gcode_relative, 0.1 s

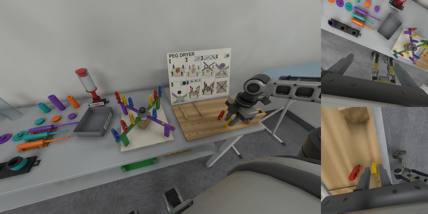R 269 -472 58, 0 0 -100, -98 18 0, 24. L 437 230 425, 0 0 -100, 0 -100 0, 110. Base. Head -24 45. Camera 114 -33 475, 65 -29 -71, -41 -91 0

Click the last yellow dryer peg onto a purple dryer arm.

T1 G91 G1 X0.0 Y0.0 Z0.0 A0.0 B0.0 C0.0 S0.3
